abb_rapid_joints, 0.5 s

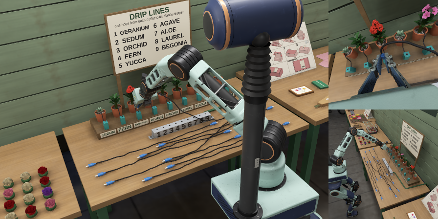R joints -40 47 -26 89 21 4 6, 746 220 136, 72 5 -69, 5 -100 -2, 12. Torso joints 329. Base. Camera -688 583 984, 81 -28 -52, -37 -93 -8
MoveAbsJ [-39.7,46.6,-26.4,88.9,21.1,4.2,5.7], vmax, fine, tool0;
g_MoveTo 12.1;
Set_torso [329.5];
Set_base [0.0,0.0,0.0];

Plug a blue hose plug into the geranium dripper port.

MoveAbsJ [-39.5,46.6,-26.2,88.8,21.2,4.3,5.8], vmax, fine, tool0;
g_MoveTo 0.0;
